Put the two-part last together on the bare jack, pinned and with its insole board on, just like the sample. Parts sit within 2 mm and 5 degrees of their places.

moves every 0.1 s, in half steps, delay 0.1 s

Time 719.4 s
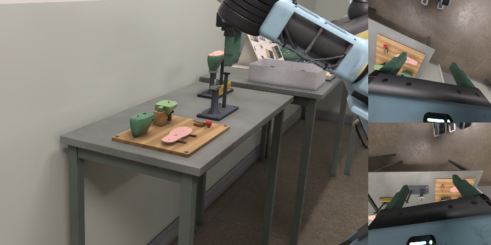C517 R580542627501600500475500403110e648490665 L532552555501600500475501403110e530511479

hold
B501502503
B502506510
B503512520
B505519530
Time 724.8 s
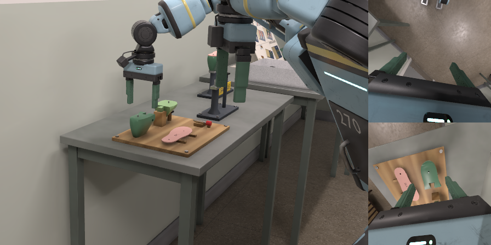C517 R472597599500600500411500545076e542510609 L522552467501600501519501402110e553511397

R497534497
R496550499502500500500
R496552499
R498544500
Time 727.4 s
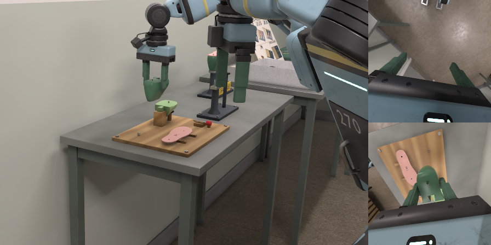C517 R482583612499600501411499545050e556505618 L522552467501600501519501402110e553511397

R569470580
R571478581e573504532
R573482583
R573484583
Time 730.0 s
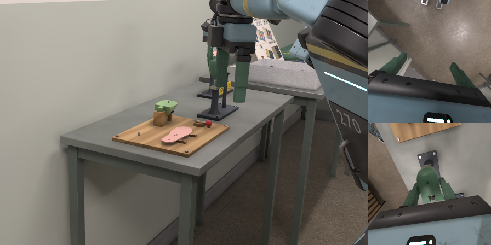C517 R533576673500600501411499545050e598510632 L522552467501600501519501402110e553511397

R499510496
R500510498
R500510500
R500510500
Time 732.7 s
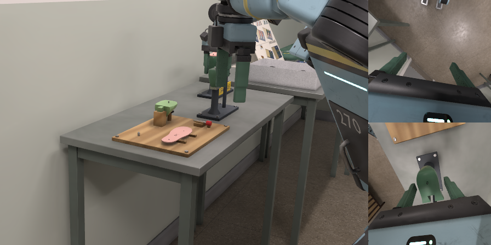C517 R533584672500600501411499545070e598512633 L522552467501600501519501402110e553511397

R493480488
R489466479
R488458474
R489462479
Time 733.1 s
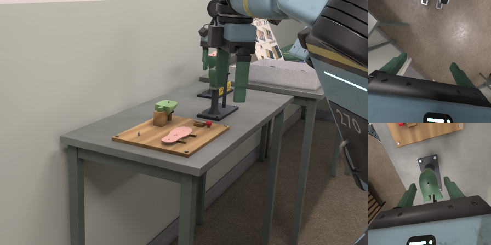C517 R531579669500600501411499545070e598511632 L522552467501600501519501402110e553511397

R495478488
hold
hold
R485502486500500500522
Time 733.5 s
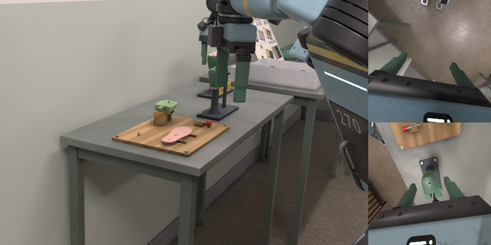C517 R530575666500600501411499545070e598509631 L522552467501600501519501402110e553511397

R470502468
R454506452
R442512443
R431526443498500500500
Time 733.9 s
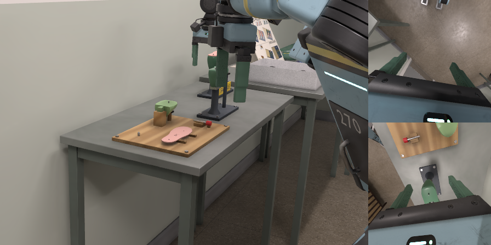C517 R522576659500600501411500545092e595509632 L522552467501600501519501402110e553511397

R425536443
R424546447
R427550452e439540504
R432550459500500502500e440540500
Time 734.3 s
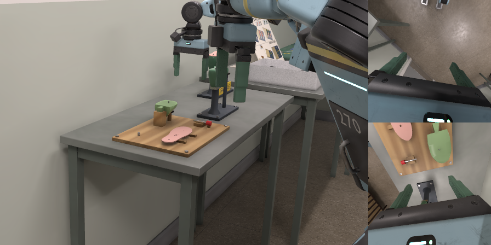C517 R506584647501600500411501545092e583515633 L522552467501600501519501402110e553511397

R437546462e445538497
R446540467e452526493
R455532475
R465522482
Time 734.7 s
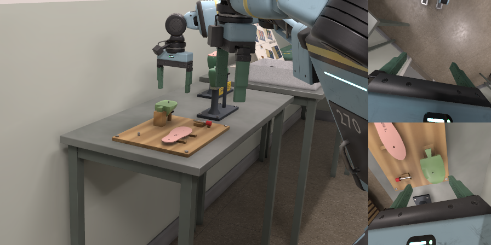C517 R494594639501600500411501545092e570523633 L522552467500600501519501402110e553511397

R478514487
R489506493
R494502499
hold
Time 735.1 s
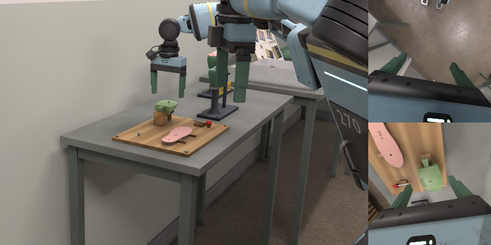C517 R490597637500600500411500545092e564523630 L522552467501600501519501402110e553511397

hold
hold
R500518500
R498534501
R498546501500502500500
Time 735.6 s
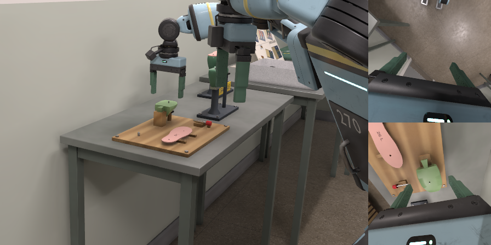C517 R489598637500600500411500545092e564523630 L522552467501600501519501402110e553511397

R498548501
R500542500
R500530500
R500516500
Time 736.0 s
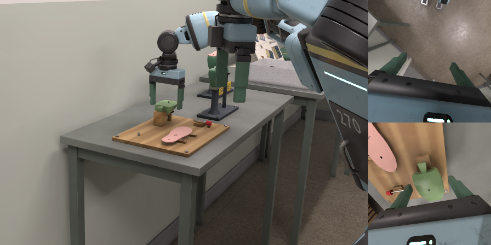C517 R489608637500600500411500546092e561527630 L522552467501600501519501402110e553511397

hold
hold
R500498500500500500460
R500500500500500500460
R500500500500500500460
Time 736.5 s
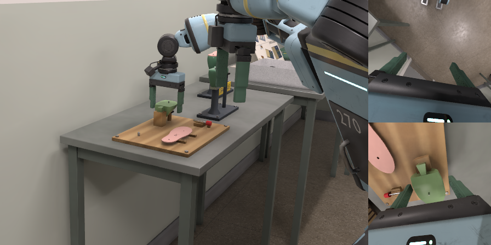C517 R489610637500600500411500546091e561527630 L522552467501600501519501402110e553511397

R500500500500500500460
R500500500500500500490
R500500500500500500490
R500496500500500500490
R500478500
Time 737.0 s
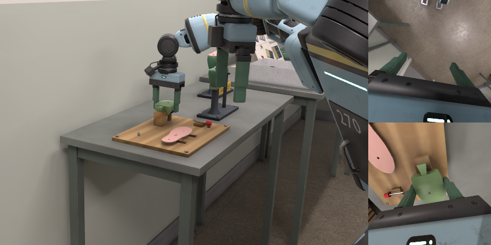C517 R489610637500600500411500546066e561527630 L522552467501600501519501402110e553511397

R500456500
R501438502
R503428505
R511422513
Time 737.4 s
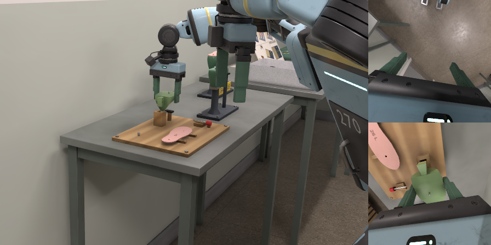C517 R489600637500600500411500546066e563525631 L522552467501600501519501402110e553511397

R523422524
R536424539e540488512
R547426552e545486511
R556432560e547484509
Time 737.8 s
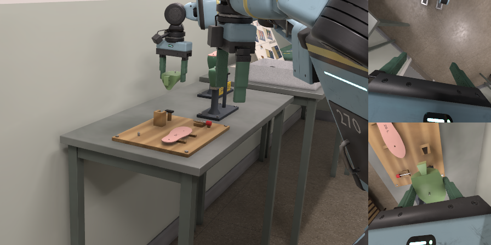C517 R495583644499600500411499546066e570522632 L522552467501600501519501402110e553511397

R561438566
R566446569
R571458572
R574472577500500498500
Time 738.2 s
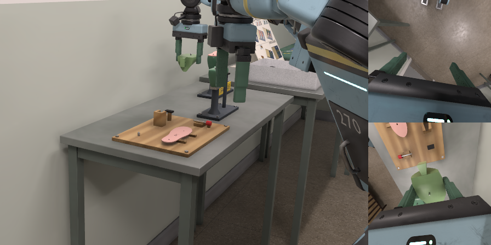C517 R508570658499600500411499546066e581519634 L522552467501600501519501402110e553511397

R574484577
R576492578
R577492576
R577494576
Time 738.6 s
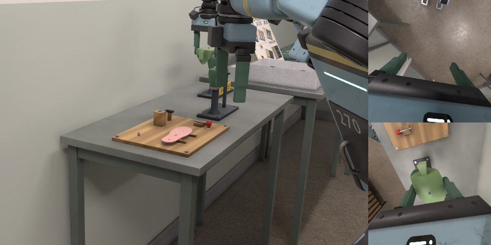C517 R525567675500600500411500546066e590517635 L522552467501600501519501402110e553511397

R575498573502500499500
R560514557
R542528539
R520530519
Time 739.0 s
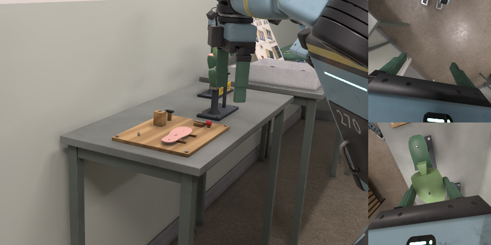C517 R539568689500600501411499546066e595518635 L522552467501600501519501402110e553511397

R507524506
R500514498
R500506498
hold
